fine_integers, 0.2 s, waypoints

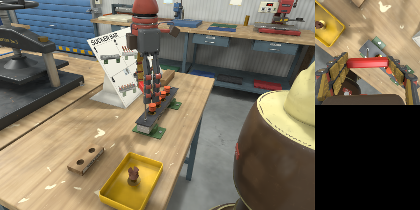R 519 59 178, 0 0 -100, 58 -81 0, 88. Camera 368 554 445, 19 -83 -53, -97 -24 2
51877,5943,17849,-29899,-9585,-39,8839

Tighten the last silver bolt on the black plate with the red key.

51975,5911,17591,-31366,-972,-153,7630
